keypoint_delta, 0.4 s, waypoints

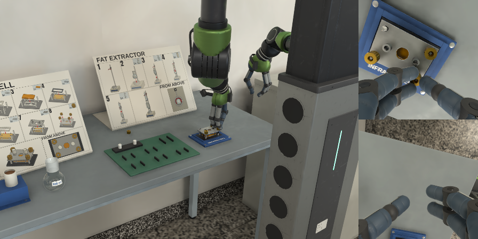R 328 539 1529, 0 100 0, 80 0 -59, 20, tips 0 -19 146, 12 18 146, -12 18 146. L 168 626 1387, -1 100 -1, 55 1 84, 1, tips 0 10 145, 12 -8 146, -12 -9 146. Base. Camera 681, 1 40 92, 100 -2 0

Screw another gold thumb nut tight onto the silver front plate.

R500500500496500503504500497t500500500i500501500m500500500 L501501497506500484496500518t500496498i500503499m500504499 B500500500
